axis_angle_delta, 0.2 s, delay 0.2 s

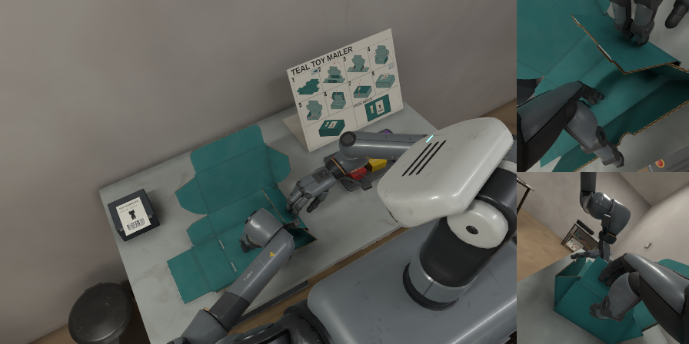R 469 -96 101, 1 47 -89, 0 89 47, 47, tips 17 15 124, 26 78 125, 6 78 125, -13 40 67. L 427 58 39, -36 4 -93, -93 0 36, 96, tips 17 15 121, 29 -105 124, 6 -107 123, -18 -107 121. Base. Camera -31 251 1074, 56 -25 -79, -48 -87 -7

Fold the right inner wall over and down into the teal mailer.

right position: 0.3 0.0 -0.2; rotation: -0.36 0.93 -0.04 0.2; gripper: 4.7; thumb: 0.0 0.0 0.0; index: 0.0 0.0 0.0; middle: 0.0 0.0 0.0; ring: 0.0 0.1 0.1
left position: -0.1 0.2 -1.2; rotation: 0.18 0.97 0.16 1.1; thumb: -0.2 1.8 -0.9; index: 0.0 0.1 0.0; middle: 0.0 0.1 0.1; ring: 0.0 0.0 0.0
base: 0.0 0.0 0.0
